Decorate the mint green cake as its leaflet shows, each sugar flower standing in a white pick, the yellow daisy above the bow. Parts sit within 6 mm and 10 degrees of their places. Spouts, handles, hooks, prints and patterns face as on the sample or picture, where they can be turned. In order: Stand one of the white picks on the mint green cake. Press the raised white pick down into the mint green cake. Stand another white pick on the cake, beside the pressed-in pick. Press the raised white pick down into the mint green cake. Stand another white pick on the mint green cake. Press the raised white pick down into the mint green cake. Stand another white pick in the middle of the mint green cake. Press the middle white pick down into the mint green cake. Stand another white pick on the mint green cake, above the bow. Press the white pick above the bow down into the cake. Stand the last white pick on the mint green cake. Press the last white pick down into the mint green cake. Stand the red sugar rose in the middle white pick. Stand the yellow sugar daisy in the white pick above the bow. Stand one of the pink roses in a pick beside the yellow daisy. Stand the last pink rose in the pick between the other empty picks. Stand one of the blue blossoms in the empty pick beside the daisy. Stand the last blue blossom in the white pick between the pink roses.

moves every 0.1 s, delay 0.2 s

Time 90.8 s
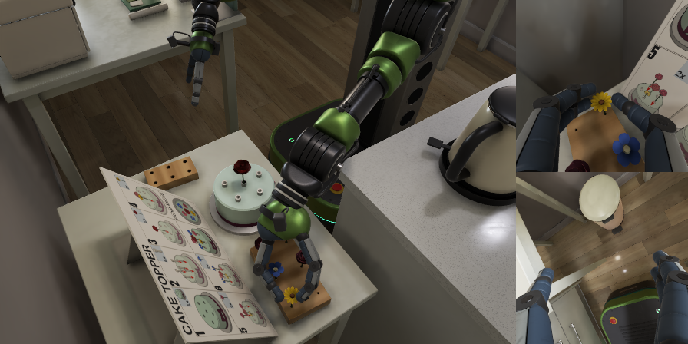C550 R455676470477592469482527595126t500425646i512574647m488574647e534611553 L513662323511550414403525502022t500521645i512484646m488479647e575608438

L498467514
L497466528
L495468541499499500500
L493472551
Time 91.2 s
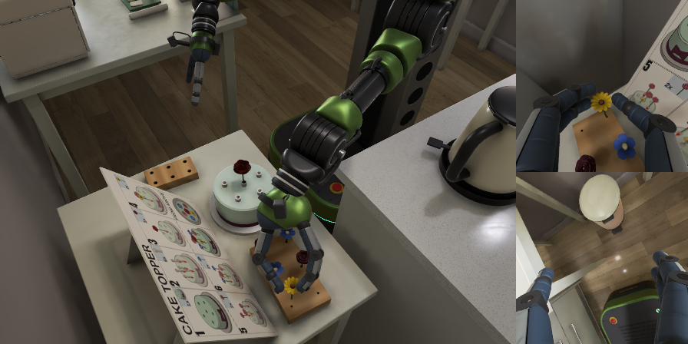C550 R455676470477592469482527595126t500425646i512574647m488574647e534611553 L512653326510550414403525503022t500521645i512484646m488479647e577609442

L492476557
L491481560
L490485561
L489490561
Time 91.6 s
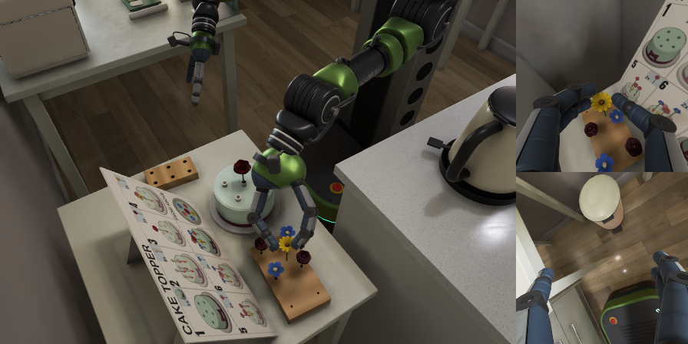C550 R455676470476592469482527595126t500425646i512574647m488574647e534611553 L509644342511550414403525502022t500521645i512484646m488479647e583611452

L488493561
L486496560
L486499559
L486501556
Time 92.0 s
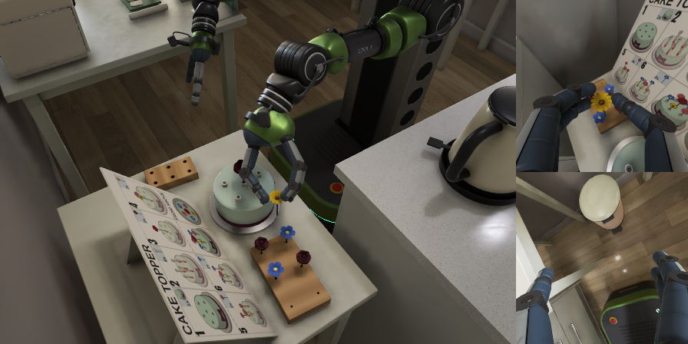C550 R455676470476592469482527595126t500425646i512574647m488574647e534611553 L505641363511550414403525502022t500521645i512484646m488479647e589611458

L487504552
L490505541
L493506529
L497504516
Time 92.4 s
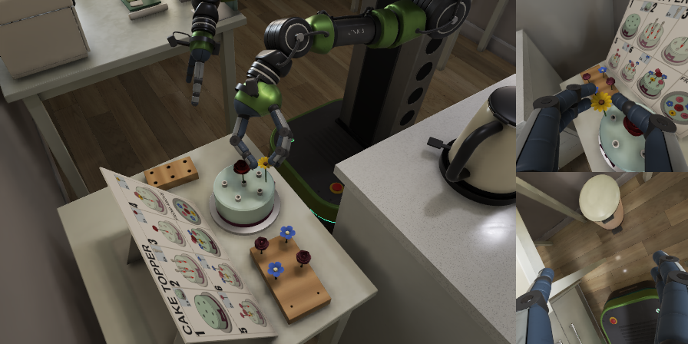C550 R455676470477592469482527595126t500425646i512574647m488574647e534611553 L500641381511549414403525502022t500521645i512484646m488480647e592611459

hold
hold
L500500501
hold
